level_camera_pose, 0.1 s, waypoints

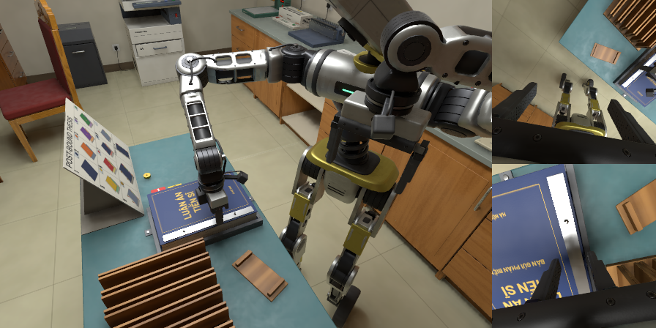R -82 665 567, 4 100 2, 41 0 -91, 42. L 203 322 375, 0 100 0, -77 0 63, 110. Base. Camera 755, 0 64 77, 100 -1 0
R479666392504600502541500409042 L551581344500600500423500563110 B500500500

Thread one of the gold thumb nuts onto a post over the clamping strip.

R467661400503600502540500408042 L551580344
